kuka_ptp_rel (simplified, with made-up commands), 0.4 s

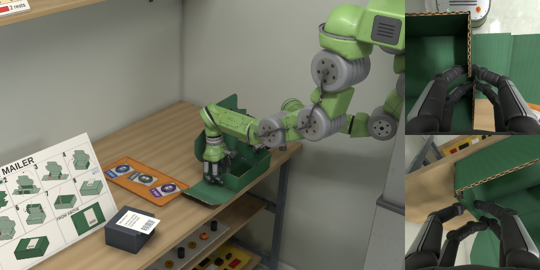R joints -14 -28 38 82 8 -69 -35, 504 -134 67, 57 -3 -82, 27 95 16, 3, tips 18 -11 145, 18 9 141, -18 20 144, -18 19 127. L joints -11 12 35 37 39 -110 -44, 515 97 30, -13 -3 -99, 2 100 -3, 0, tips 18 3 145, 18 -9 145, -18 -2 145, -18 10 145. Torso joints 799. Base. Camera -437 1439 1091, 54 -70 -47, -78 -62 3

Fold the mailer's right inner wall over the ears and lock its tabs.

R: PTP_REL {A1 -0.86, A2 -1.60, A3 -1.58, A4 1.69, A5 -4.24, A6 6.03, A7 0.64}
R: GRIP(0.0)
R: SET_middle({middle_x 0.0, middle_y -0.5, middle_z -1.0})
R: SET_ring({ring_x 0.0, ring_y -2.9, ring_z 4.4})
L: PTP_REL {A1 -0.04, A2 0.06, A3 -0.04, A4 -0.04, A5 -0.01, A6 0.05, A7 0.01}
